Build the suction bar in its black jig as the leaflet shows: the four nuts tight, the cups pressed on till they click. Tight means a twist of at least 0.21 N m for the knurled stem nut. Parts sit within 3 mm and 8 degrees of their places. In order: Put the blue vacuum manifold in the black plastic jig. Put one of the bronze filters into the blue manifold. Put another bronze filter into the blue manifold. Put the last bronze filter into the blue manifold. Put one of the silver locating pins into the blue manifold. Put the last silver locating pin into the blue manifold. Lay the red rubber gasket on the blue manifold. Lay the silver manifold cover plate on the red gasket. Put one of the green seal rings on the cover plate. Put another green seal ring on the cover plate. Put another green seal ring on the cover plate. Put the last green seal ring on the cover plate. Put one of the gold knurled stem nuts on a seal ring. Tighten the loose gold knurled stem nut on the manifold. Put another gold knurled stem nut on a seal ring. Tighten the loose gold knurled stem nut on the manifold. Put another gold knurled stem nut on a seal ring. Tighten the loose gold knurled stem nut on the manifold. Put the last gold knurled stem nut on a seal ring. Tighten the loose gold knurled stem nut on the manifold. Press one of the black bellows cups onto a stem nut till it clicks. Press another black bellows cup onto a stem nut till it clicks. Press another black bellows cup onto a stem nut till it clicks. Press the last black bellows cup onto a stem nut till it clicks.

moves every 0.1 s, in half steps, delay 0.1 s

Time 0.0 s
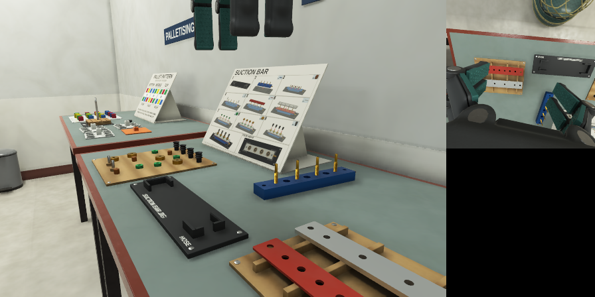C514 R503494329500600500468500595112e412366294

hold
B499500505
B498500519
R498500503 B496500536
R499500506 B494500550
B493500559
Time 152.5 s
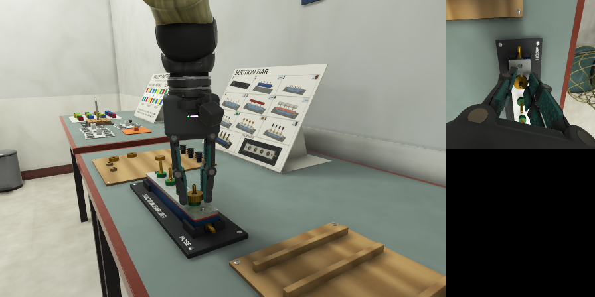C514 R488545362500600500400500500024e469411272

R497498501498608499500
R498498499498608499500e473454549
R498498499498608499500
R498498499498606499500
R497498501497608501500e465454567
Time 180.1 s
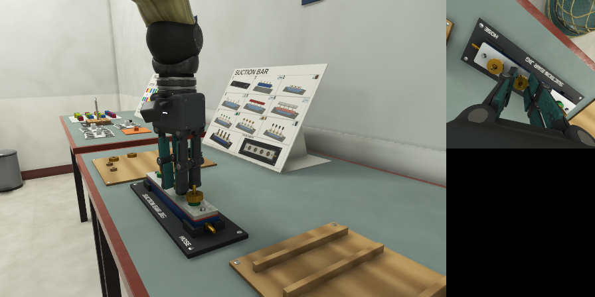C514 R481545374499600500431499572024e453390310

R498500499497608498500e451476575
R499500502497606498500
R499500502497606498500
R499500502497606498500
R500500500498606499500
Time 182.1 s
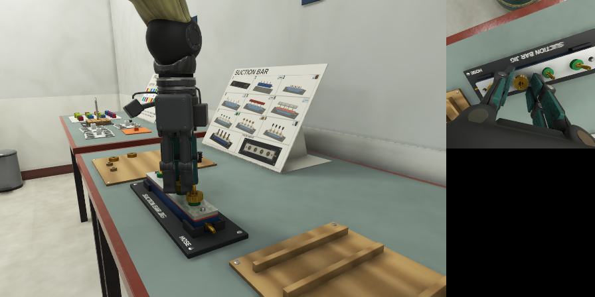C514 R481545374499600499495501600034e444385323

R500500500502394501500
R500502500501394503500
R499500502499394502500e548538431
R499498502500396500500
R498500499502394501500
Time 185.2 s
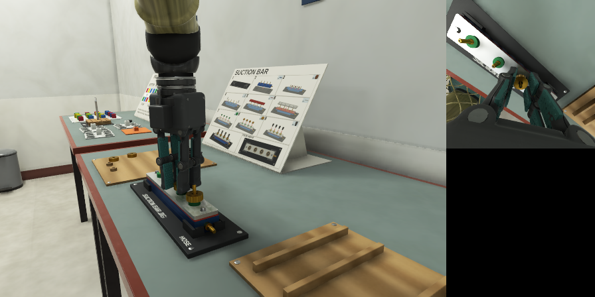C514 R481545374499600499576500435024e477425272

R500500500498602499500
R500500500499602497500e486466524
R500500500499602497500
R500500500498604499500e481462533
R500500500498606499500
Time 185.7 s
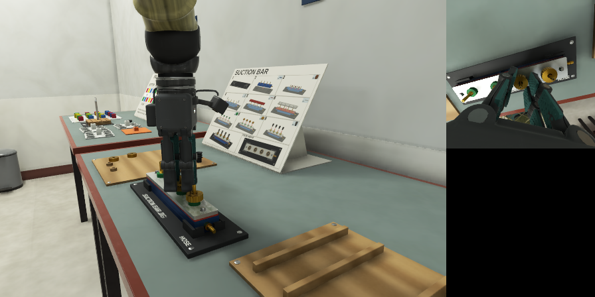C514 R481545374499600500488500401024e474416278

R500500500497606498500e477458540
R500500500496606500500
R500500500498606499500
R500500500498608499500e468454551
R500500500498608499500
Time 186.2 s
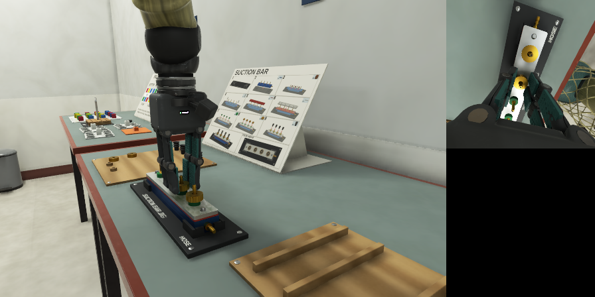C514 R481545374499600500409499459024e467404288

R498500499498606499500
R498500499497606501500e460458564
R498500499496606500500e459462566
R498500499496606500500
R497500501498606499500
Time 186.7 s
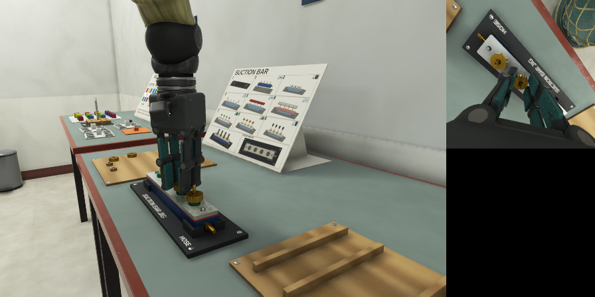C514 R481545374499600500418500557024e456393304

R497500501498606499500e452468574
R497500501497606498500
R498500499497606498500e452478574
R497500501497606498500
R497500501498606499500
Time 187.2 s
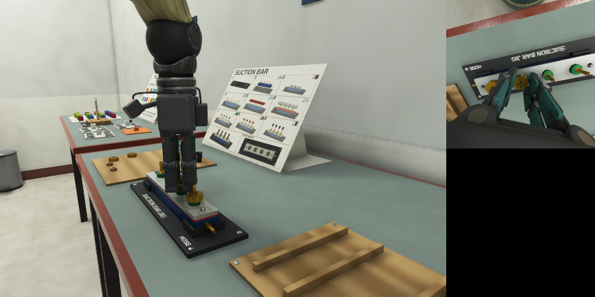C514 R481545374499600500517500599024e441384326

R497500501498606499500
R497500501497604501500
R497500501497590501500e461498558
R497500501498572499500
R499500502498552499500
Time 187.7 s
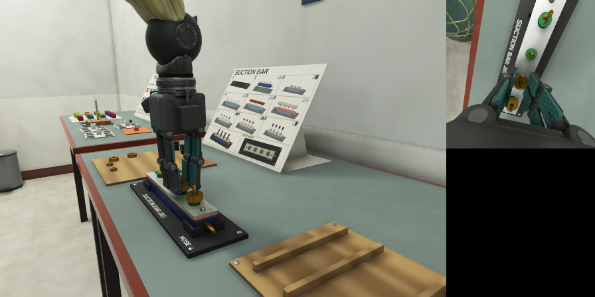C514 R481545374499600500587500550024e432383340

R499500502497538501500
R499500502498530499500e491502515
R499500502500522500500
R499500502500518500500
R499500502500514500500
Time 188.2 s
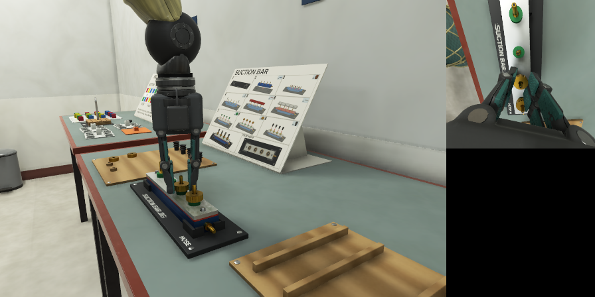C514 R481545374500600499599500516024e428383346

R499500502500508500500
hold
hold
R500500500500520500500
R500500500500538500500
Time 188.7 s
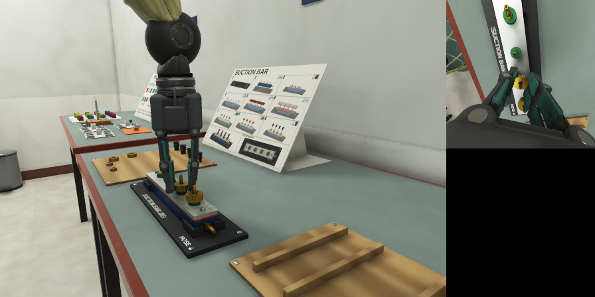C514 R481545374500600499600500509024e427383347

R500500500500536500500
R499500502500526500500
R500500500500518500500
R500500500500514500500
hold
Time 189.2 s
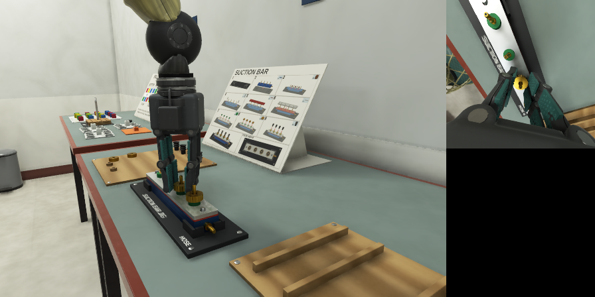C514 R481545374499600499599501485024e424384351

hold
R498500499498512499500
R498500499498522499500
R497500501500528500500
R498500499500530500500
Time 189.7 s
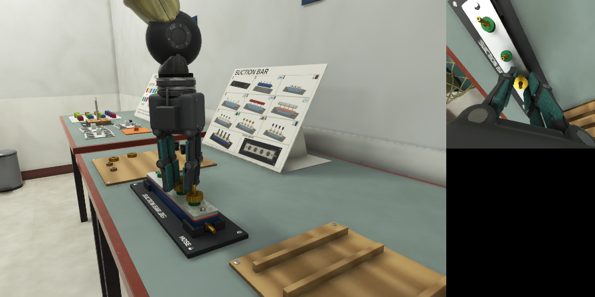C514 R481545374500600499596500473024e422384354

R498500499500528500500
R497500501500522500500
R497500501500516500500
hold
R498500499500508500500
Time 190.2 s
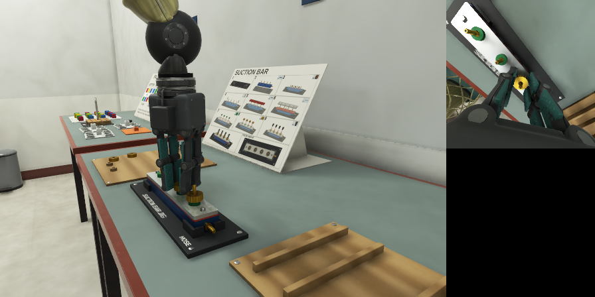C514 R481545374500600500589500455024e420385357

R498500499500508500500
R498500499500508500500
R498500499500508500500
hold
hold
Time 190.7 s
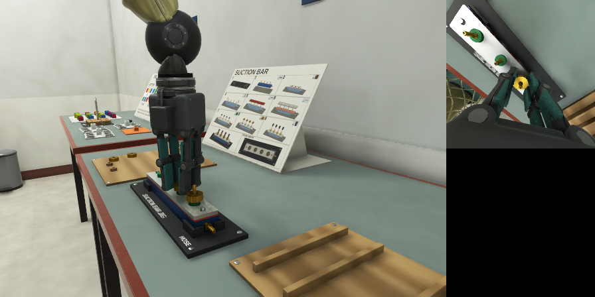C514 R481545374500600500588500452024e420385357

R497500501497506501516
hold
R497500501500504500500
hold
R501490498
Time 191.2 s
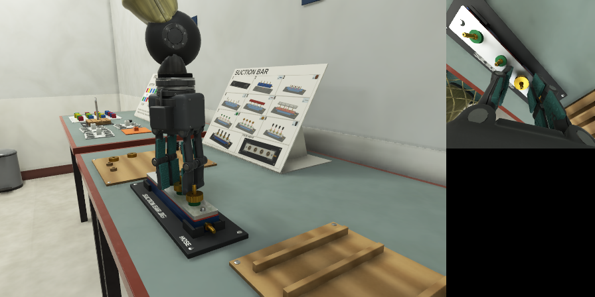C514 R481545374500600499587500451040e419385358

R500472500
R487458518500494500500
R468454546500482500500
R451464567500474500500
R444478579500470500500e451488515
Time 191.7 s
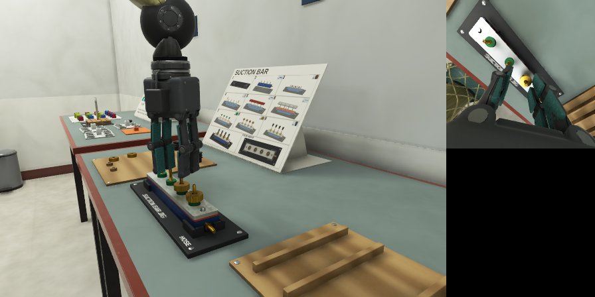C514 R478537378500600499590500456040e412381358

R439490583500468500500e471492506
R439496583500466500500e485494502
R439498583502466501500e496498500
R438500584501468503500e499500502
R438500584501468503500e502504504
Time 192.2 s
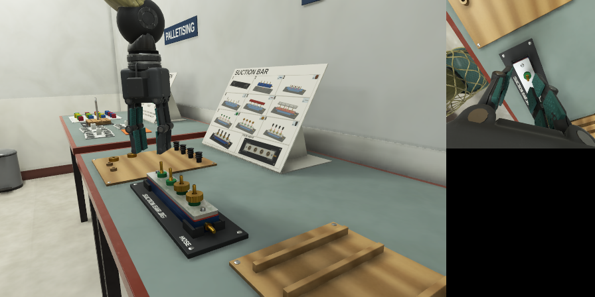C514 R461534401501600499599499486040e403379361

R439500583502468501500e508506502
R439500583502468501500e515508502
R439500583502466501500e513512510
R440500585502466501500e516514512
R438500584502468501500e514518515
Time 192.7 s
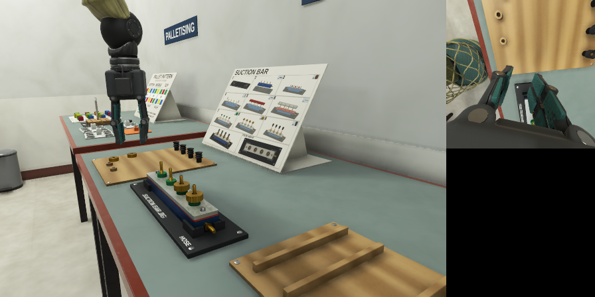C514 R444534424500600499598500517040e403381364

R439502583502468501500e519522516
R439504583502468501500e519526523
R442512582502468501500e526534527
R444528576502468501500e527544537
R453542563502470501500e534550536
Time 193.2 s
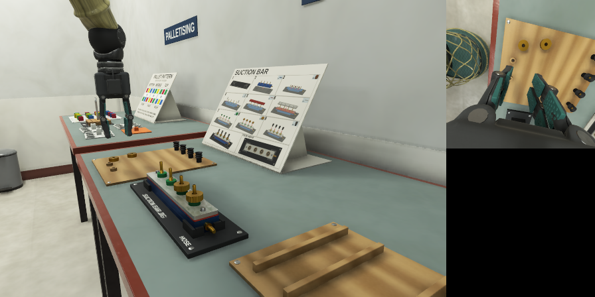C514 R428535448501600499588500547040e408388370

R467552543502474501500e533550534
R481552524502482501500e522542529
R492542509502492501500e510528522
R499526502
R500514500
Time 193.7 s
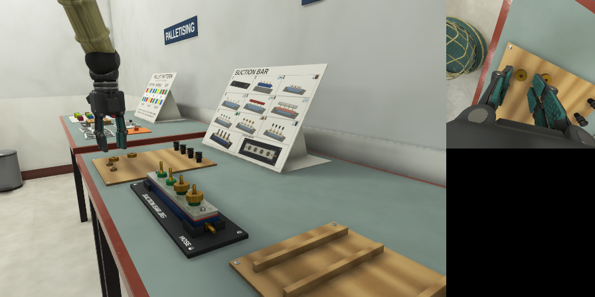C514 R420547459500600499577500564040e414400379

hold
hold
R498500499
hold
hold
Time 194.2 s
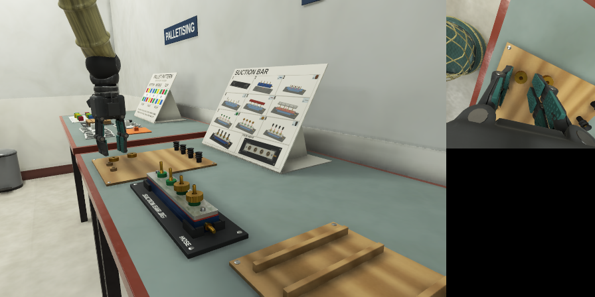C514 R420549459500600500577500564040e414401380

hold
R501510503
R500518504500498500500
R498522503
R500520500
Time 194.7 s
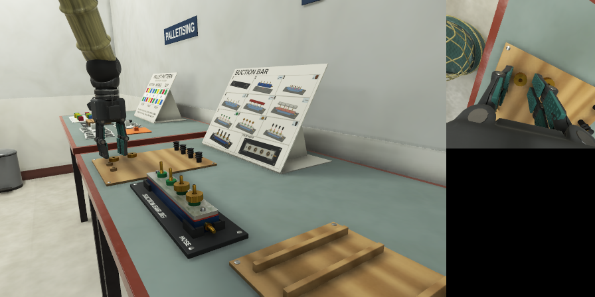C514 R420552459500600500577500564040e414402382

R500512500
R500506500
hold
hold
R500500500500500500460
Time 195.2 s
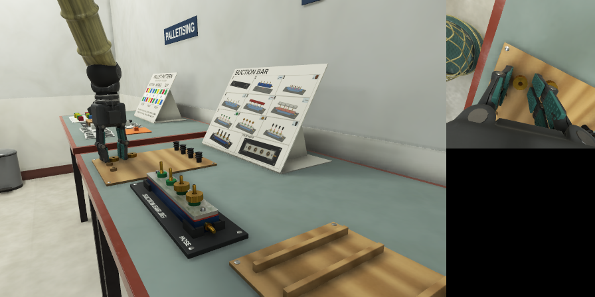C514 R420555459500600500577500564040e414404383

hold
hold
hold
hold
hold
R501480498
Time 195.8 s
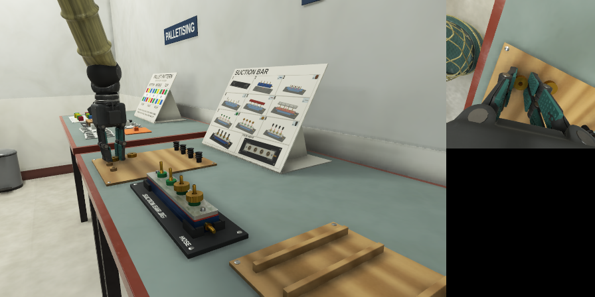C514 R420555459500600500577500564024e414404383

R501460498500498500500
R504446493500488500500e513472466
R507442488500476500500e525472457
R517442480500468500500
R522450471499464502500
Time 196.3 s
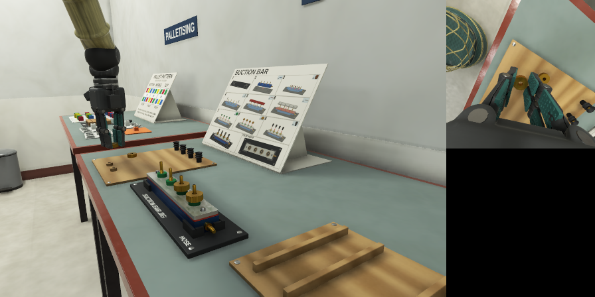C514 R422541456500600500565499576024e417396373

R527460462499464502500
R533470457500464500500
R535478453500464500500e548490442
R536484451498464499500e552496443
R538490451498464499500e550498446
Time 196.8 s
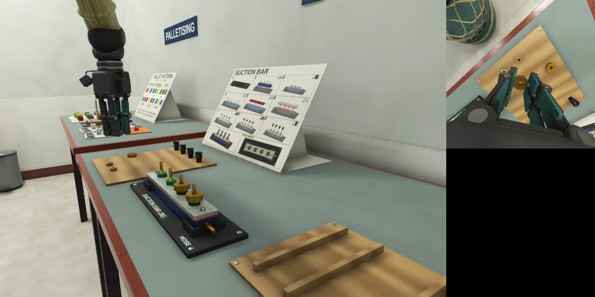C514 R431533444500600501535499594024e430392357

R538494448499464502500e548500447
R537498450499464502500e545502448
R538500448500464500500e543504447
R537500450500466500500e544506445
R537498450498466499500e543508444
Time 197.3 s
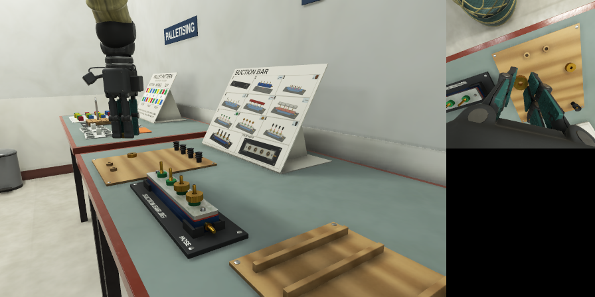C514 R440533431499600500504500600024e441393345

R538498451498464499500e541510443
R537498450500464500500e540510440
R537498450500464500500e538510439
R537500450500464500500e537514441
R537500450498464499500e536516440
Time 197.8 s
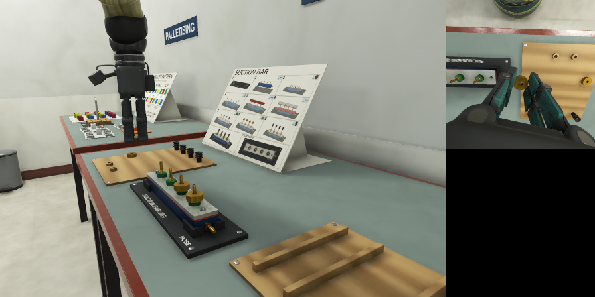C514 R451532417499600500469500595024e453395328

R538500448498464499500
R538500448500464500500
R537498450500464500500
R537498450498466499500e528520437
R537500450498466499500
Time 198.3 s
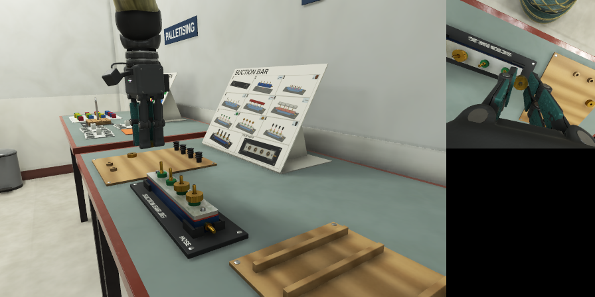C514 R462532401500600500436500577024e463401307

R537504450500464500500
R536504451500464500500
R531504456498468499500e518524446
R527504462498474499500
R522510471500484500500
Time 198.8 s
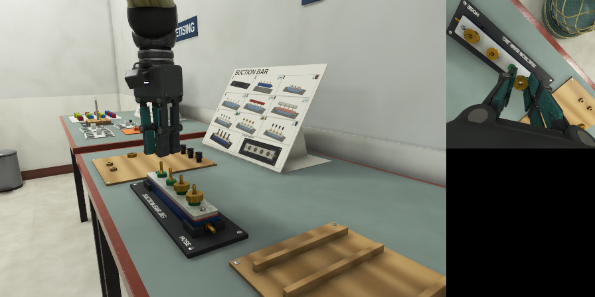C514 R471533389500600500416500555024e468406293

R518512478500494500500
R507512488
R502510497498500499500
R500508500
R499504502
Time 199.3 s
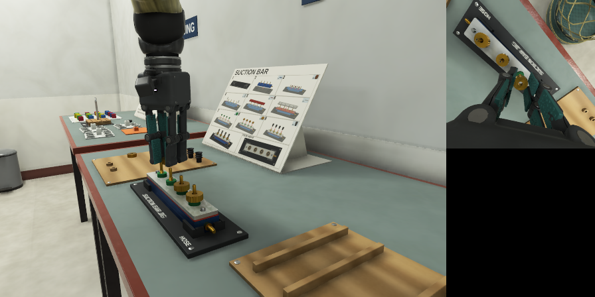C514 R474536385500600499414500551024e470409288

hold
R500500500
hold
R499500502
hold
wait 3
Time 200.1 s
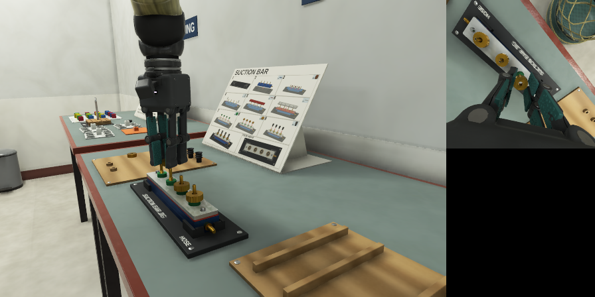C514 R474537385500600499414500551024e470409289

hold
R500504500
R500508500
R500516500
R500522500e509512505
R500524500
R500522500
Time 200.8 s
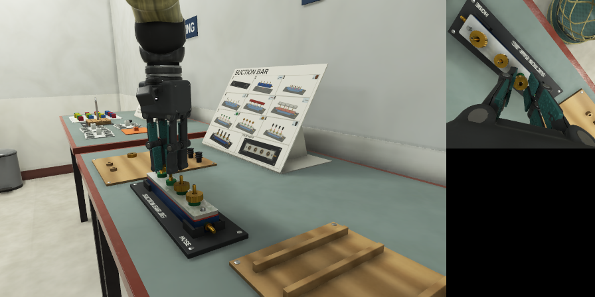C514 R474541385500600499414500551024e471411291

R499514502
R497508501
hold
hold
R500504500500544500500e492488514
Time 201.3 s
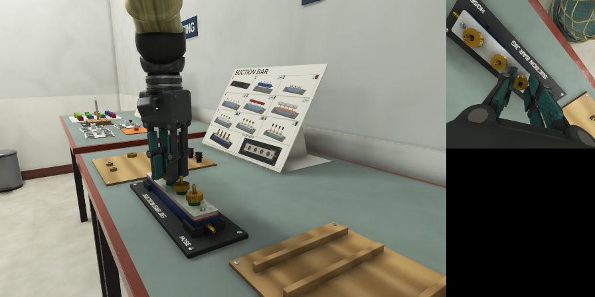C514 R474544385500600499414500551024e472412292

R500504500500588500500
R500504500498600499500e472460539
R500504500498602499500
R500504500498604499500e464458549
R500504500498604499500
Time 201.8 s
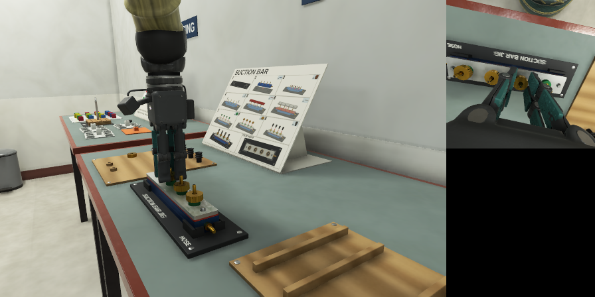C514 R474544385499600500468500595024e466404300

R500504500498604499500e457458556
R500504500498604499500
R500504500498604499500e451462564
R500504500497604498500e450466565
R499504497497602498500
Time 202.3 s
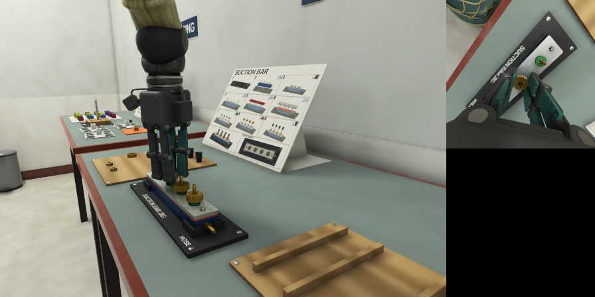C514 R474544386499600500562501579024e454392314

R499504497498596499510e450472565
R499504497498564499500
R499504497498520499500
R500500500498462499500e518510481
R500498500500416500500
